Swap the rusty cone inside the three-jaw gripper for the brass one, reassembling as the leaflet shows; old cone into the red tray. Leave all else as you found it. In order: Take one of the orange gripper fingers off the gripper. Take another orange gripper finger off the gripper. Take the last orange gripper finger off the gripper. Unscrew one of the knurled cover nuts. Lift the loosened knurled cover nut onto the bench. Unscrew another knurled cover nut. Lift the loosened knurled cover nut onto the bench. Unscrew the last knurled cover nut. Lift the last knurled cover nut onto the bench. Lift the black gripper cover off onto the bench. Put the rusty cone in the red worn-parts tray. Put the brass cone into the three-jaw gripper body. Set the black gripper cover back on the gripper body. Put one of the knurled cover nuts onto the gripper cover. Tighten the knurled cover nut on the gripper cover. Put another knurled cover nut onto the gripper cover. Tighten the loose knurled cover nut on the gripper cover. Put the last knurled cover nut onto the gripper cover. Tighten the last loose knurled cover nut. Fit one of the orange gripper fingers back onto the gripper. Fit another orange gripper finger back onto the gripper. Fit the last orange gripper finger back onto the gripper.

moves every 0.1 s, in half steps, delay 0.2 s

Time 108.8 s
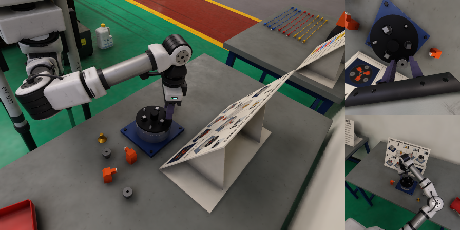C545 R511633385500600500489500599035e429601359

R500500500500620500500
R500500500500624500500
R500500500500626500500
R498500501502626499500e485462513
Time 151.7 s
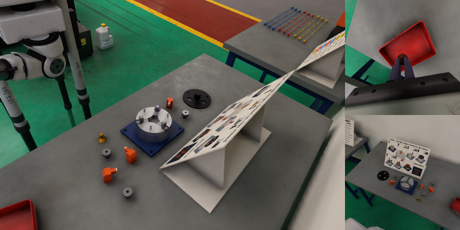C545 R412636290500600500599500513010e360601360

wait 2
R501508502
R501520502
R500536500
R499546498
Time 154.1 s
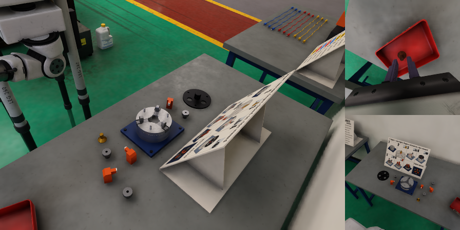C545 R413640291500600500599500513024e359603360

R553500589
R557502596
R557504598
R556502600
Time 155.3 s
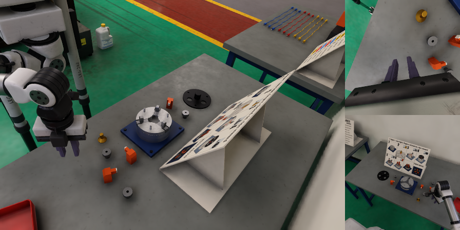C545 R445638346500600499599500513024e357595364

R545508577e543500483
R533512555e537522477
R521518536e525524480
R509514516
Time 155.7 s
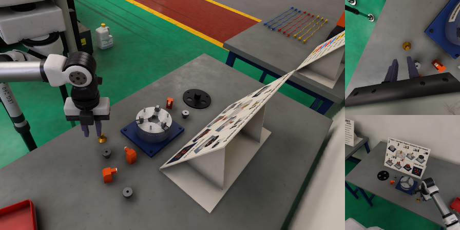C545 R455639364500600499599500513024e366592361

hold
R500502500
hold
hold
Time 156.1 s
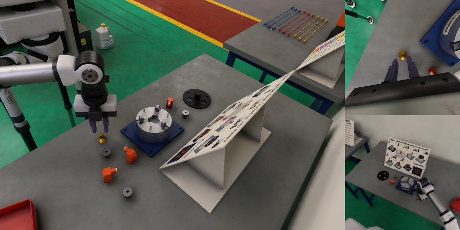C545 R458642369500600500599500513024e369595359

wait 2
R502512499
R502526499
R502532499
R500528500
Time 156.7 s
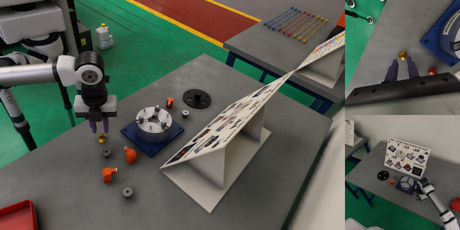C545 R458643369500600500599500513024e369596358

R500516500
hold
hold
R500500500500500500476
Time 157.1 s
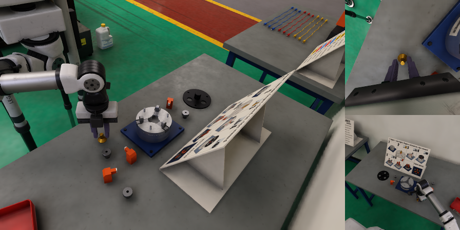C545 R458648369500600500599500513024e369598358

hold
hold
hold
hold
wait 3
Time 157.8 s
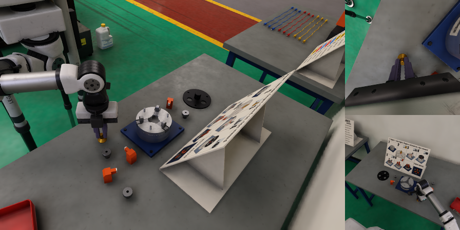C545 R458648369500600500599500513010e369598358

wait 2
R500488500
R500476500
R500468500
R500470500
R500482500
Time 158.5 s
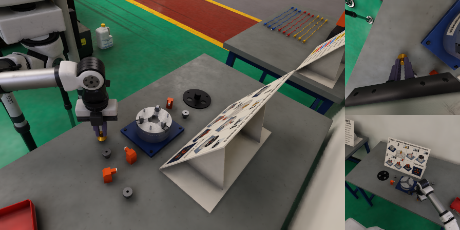C545 R458645369500600500599500513010e369597358

R500494500
hold
hold
R500486500
R504470501
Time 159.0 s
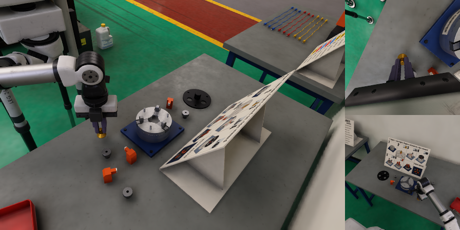C545 R458642369500600500599500513010e369595358

R518448505500498500500
R534434511500494500500
R562440520500492500500
R585456528500490500500
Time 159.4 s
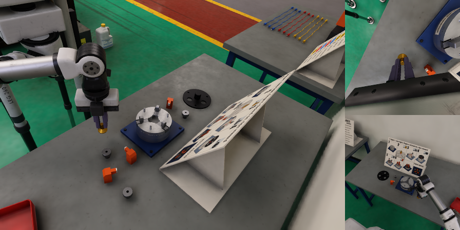C545 R461634369500600500599500514010e371593359

R599468532500488500500e610488493
R603474533500486500500e616506491
R601480531500486500500
R598488530499488498500
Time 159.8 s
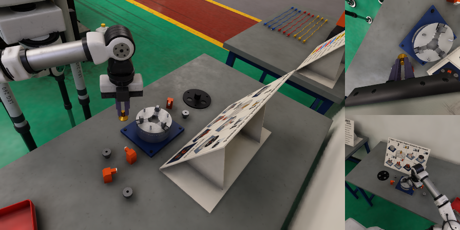C545 R478625375500600500598500521010e389588358

R580506525499490498500
R559526518499492498500
R534538509
R516534504
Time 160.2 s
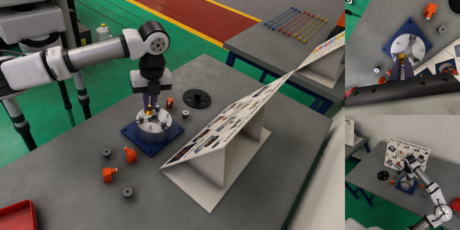C545 R496625381499600500596501529010e411588359

R504522501
hold
hold
hold
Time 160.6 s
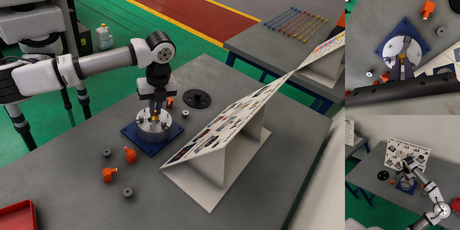C545 R500630382500600500595500530010e415591359

hold
hold
R500500500
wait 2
R499508498
R498514499
R498520499
R500520500
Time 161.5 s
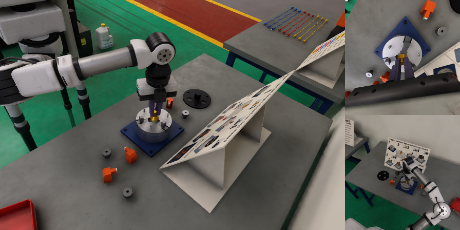C545 R500631381500600500595500530010e414591359

R500520500
R500516500
R500510500
hold
